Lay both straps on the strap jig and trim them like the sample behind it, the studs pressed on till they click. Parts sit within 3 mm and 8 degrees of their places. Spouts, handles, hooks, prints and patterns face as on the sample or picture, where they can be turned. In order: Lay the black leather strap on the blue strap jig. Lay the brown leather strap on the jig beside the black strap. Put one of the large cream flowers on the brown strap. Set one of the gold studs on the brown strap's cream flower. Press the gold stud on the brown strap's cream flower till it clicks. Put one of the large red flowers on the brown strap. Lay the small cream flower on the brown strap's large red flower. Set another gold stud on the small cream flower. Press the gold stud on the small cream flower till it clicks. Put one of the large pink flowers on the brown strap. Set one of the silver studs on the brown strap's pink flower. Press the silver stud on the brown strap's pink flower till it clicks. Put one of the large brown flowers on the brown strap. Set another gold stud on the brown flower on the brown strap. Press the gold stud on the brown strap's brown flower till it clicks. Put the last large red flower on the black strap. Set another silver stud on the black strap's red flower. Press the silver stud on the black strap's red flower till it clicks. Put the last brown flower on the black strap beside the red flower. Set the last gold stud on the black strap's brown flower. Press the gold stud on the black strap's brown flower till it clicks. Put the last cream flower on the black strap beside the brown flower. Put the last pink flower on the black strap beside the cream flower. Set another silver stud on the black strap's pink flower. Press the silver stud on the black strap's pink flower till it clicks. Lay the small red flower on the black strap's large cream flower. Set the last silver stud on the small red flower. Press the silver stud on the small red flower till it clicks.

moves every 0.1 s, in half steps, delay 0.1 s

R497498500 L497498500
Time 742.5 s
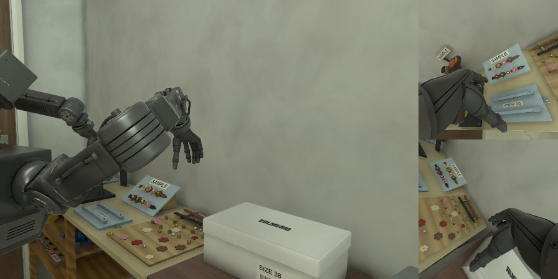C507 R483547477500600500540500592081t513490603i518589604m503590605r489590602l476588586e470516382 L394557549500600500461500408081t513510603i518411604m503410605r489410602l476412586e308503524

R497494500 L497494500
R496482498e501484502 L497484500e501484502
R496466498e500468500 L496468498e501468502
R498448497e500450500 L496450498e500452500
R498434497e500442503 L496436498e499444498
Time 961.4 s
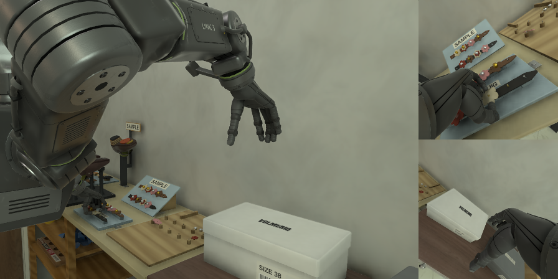C507 R520519404500600500573500568081t513490603i518589604m503590605r489590602l476588586e470489322 L390617556513599491433502426017t514481590i514441592m505463561r492466554l483467549e315529517

hold
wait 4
Li500501500
Li500499500
Lt500501500
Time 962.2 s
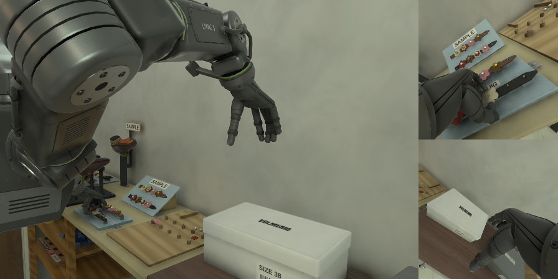C507 R520519404500600500573500568081t513490603i518589604m503590605r489590602l476588586e470489322 L390617556513599491433502426017t514481590i514441592m505463561r492466554l483467549e315529517

Lt500502500i500498500
Lt500504500i500497500
Lt499505500i499495500
L500498497t498506500i499493499m500500501r500500501
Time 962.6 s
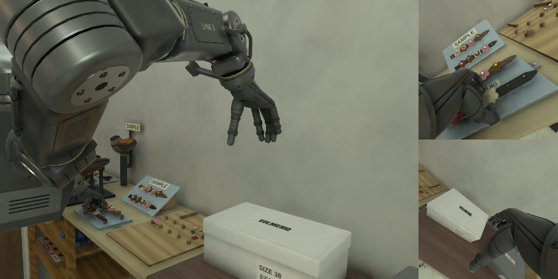C507 R520519404500600500573500568081t513490603i518589604m503590605r489590602l476588586e470489322 L390617556513599491433502426021t514484590i514438592m505463561r492466554l483467549e315529517

hold
Lt500502500i500497500
hold
L499486498t501500500
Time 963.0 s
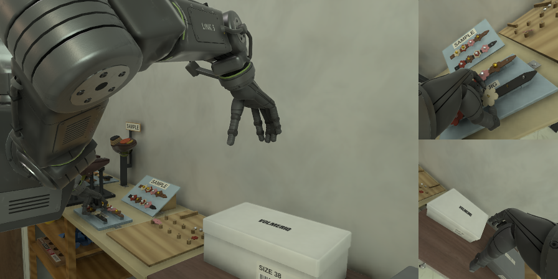C507 R520519404500600500573500568081t513490603i518589604m503590605r489590602l476588586e470489322 L390617556513599491433502426029t512489591i513432591m505463562r492466555l483467549e315529517

L499468498r500501500
L518452494501496504500
L545442490503490510500l500500501
L581450485506482518500
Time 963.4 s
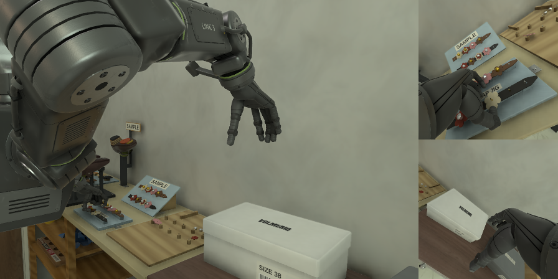C507 R520519404500600500573500568081t513490603i518589604m503590605r489590602l476588586e470489322 L391613556513599491433502426029t513489591i513432592m505463562r492466555l483467549e314528515

L610466481510476525500
L631484479513472528500
L641492476514470529500
L643496475514468529500
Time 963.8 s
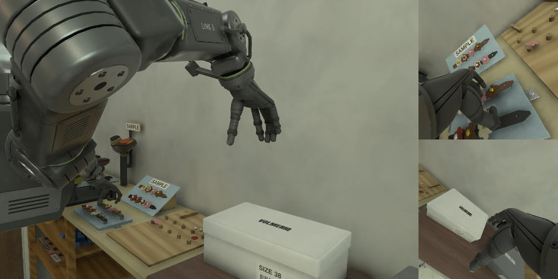C507 R520519404500600500573500568081t513490603i518589604m503590605r489590602l476588586e470489322 L408607553499600496444497417029t513489591i513432592m505463562r492467555l482467550e325528524

L642498473515468531500
L640500472514468532500e719506536
L640504472514470532500e733492511
L634512474512470531500e731484484
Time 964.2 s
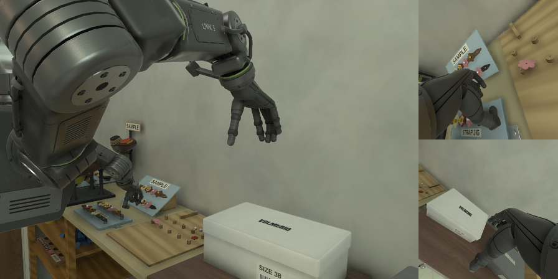C507 R520519404500600500573500568081t513490603i518589604m503590605r489590602l476588586e470489322 L431608549482598502460494408029t513489591i513432592m505463562r492467555l482467550e357529535

L624520476512472531500e717488461
L599524480510476525500e683494448
L570526484509482519500e638502449
L540518491507490510500e586498462
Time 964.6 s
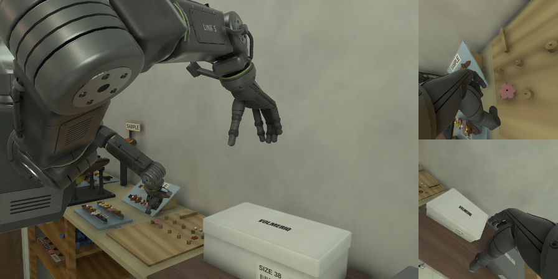C507 R521519404500600500573500568081t513490603i518589604m503590605r489590602l476588586e470489322 L450611546466594503476494403029t513489591i513432592m505463562r492467555l482467550e392527531

L518510494e542502479
Le520502490
hold
L498500501
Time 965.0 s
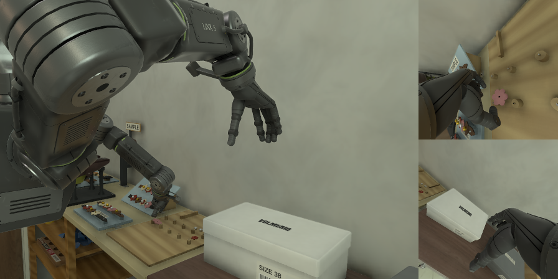C507 R520519404500600500573500568081t513490603i518589604m503590605r489590602l476588586e470489322 L453613545463593504479496402029t513489591i513432592m505463562r492467555l482467550e402527527

hold
L497506500
L496520501
L496536501
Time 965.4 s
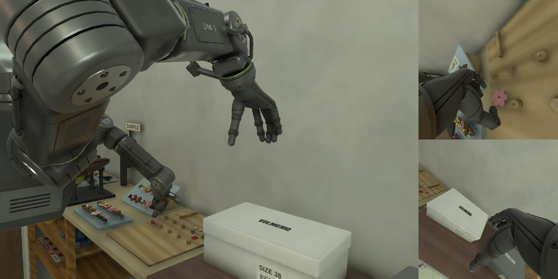C507 R521519404500600500573500568081t513490603i518589604m503590605r489590602l476588586e470489322 L453613545463593504479496402029t513489591i513432592m505463562r492467555l482467550e402527527

L496540501
L497536500500498500500
L497522500
hold
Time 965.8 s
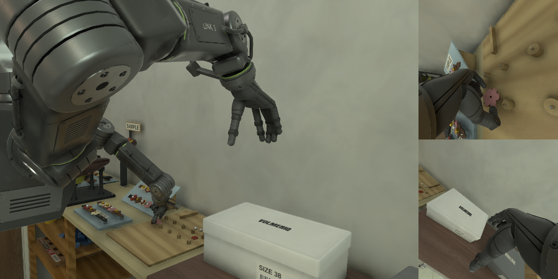C507 R521519404500600500573500568081t513490603i518589604m503590605r489590602l476588586e470489322 L453619545462593504479496402029t513489591i513432592m505463562r492467555l482467550e403531526

hold
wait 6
Lt500496500i500504500
Lt500495500i500505500
Li500505500
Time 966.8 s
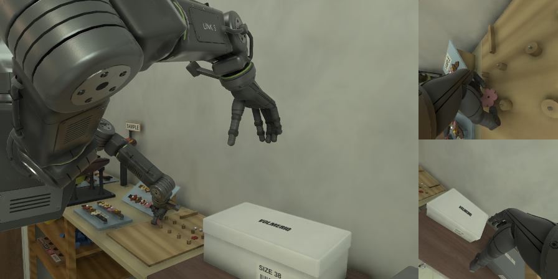C507 R521519404500600500573500568081t513490603i518589604m503590605r489590602l476588586e470489322 L453620545462593504480496402028t513488591i513433592m505463562r492467555l482467550e404532525

Lt501497500i501505500
hold
hold
Lt500502500
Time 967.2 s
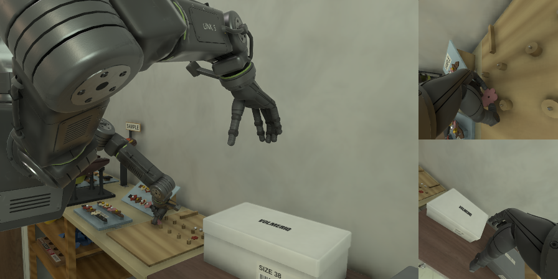C507 R521519404500600500573500568081t513490603i518589604m503590605r489590602l476588586e470489322 L453620545462593504480496402020t514483591i514439592m505463562r492467555l482467550e404532525

Lt499499499i500504498m500500499r500499499l500500498
L496498501t500497499i501505498m500500497r500500497
L496492501i500505498
L497484500t501496499i501505499m500500497l501500498
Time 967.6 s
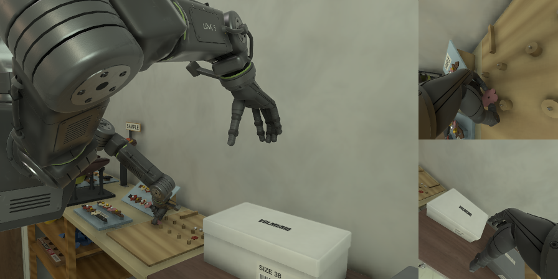C507 R521519404500600500573500568081t513490603i518589604m503590605r489590602l476588586e470489322 L453620545462593504480496402019t513483590i514442591m505463561r492466554l482467549e404532525

L497474500i500504500m500500497r500500498
L497468500t500498500i500502501r500500498l500500498
L498464501m500500497l500500498
L498468501m500500499r499499499l500499499
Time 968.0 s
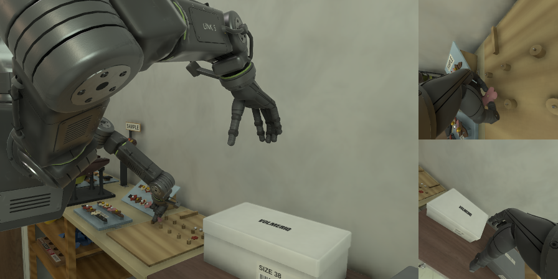C507 R521519404500600500573500568081t513490603i518589604m503590605r489590602l476588586e470489322 L453617545462593504480496402015t514481590i514444591m505463557r492466551l483467547e403530526

L497478500t499500500m500500501l500499500
L497488500i500501499m500500503r499499501
Lt499501500r500500502l500500501
Lt500501500m500500502r500500502l500501502
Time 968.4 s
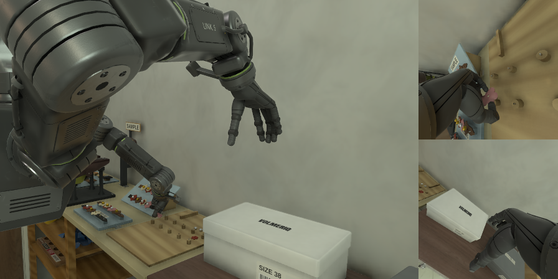C507 R521519404500600500573500568081t513490603i518589604m503590605r489590602l476588586e470489322 L453613545462593504480496402015t514481591i514444592m505463557r491466551l482466546e402528527

Lm500500502r500500502
hold
L497486500r500500501e506480498
L496466501499502498500i500501500m500500501r500500501l500500501e506460498
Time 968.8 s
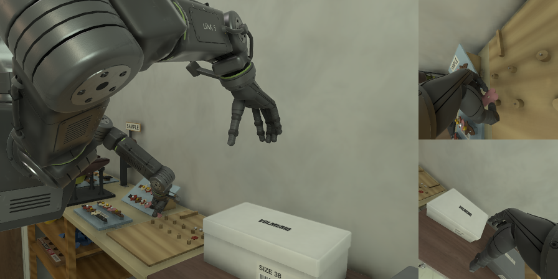C507 R521519404500600500573500568081t513490603i518589604m503590605r489590602l476588586e470489322 L453613545462593504480496402017t514482591i514444591m505463560r492466553l482467548e402528527

L468458504497508492500e469440515
L429464508492518486500r500500501e411448538
L390480509489528478500m500500501e350466553
L367490508487534472500e306492550
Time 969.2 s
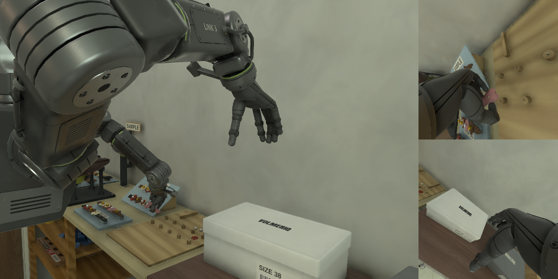C507 R521519404500600500573500568081t513490603i518589604m503590605r489590602l476588586e470489322 L450608546465594504476496403017t514482591i514443592m505463561r492466554l482467549e397520529

L359496507486536471500i500501500e270522534
L358498505485536469500e253544507
L359498507485536469500e248554471
L358500509486536468500e258548439
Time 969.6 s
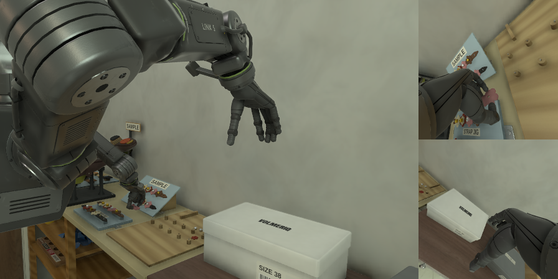C507 R520519404500600500573500568081t513490603i518589604m503590605r489590602l476588586e470489322 L429607547481598502456494410017t514482591i514443592m505463561r492466554l482467549e363521536

L359502511488536469500
L363506513490534470500
L385508509491530474500
L413512507493522480500
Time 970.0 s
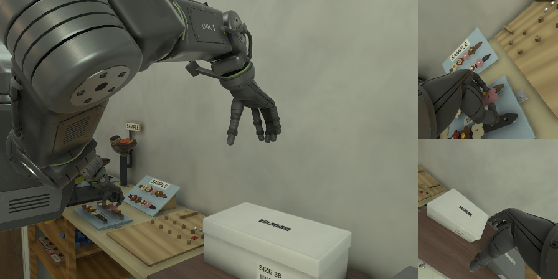C507 R520519404500600500573500568081t513490603i518589604m503590605r489590602l476588586e470489322 L407608549498600497438496422017t514482591i514443592m505463561r492466554l482467549e327528525

L446510505496514488500
hold
hold
hold
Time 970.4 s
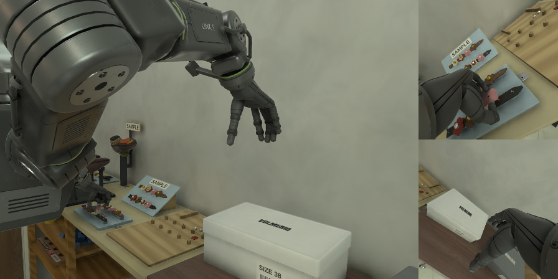C507 R520519404500600500573500568081t513490603i518589604m503590605r489590602l476588586e471489322 L396609549506600494430500428017t514482591i514443592m505463561r492466554l482467549e315528517

hold
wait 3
L500500497
hold
hold
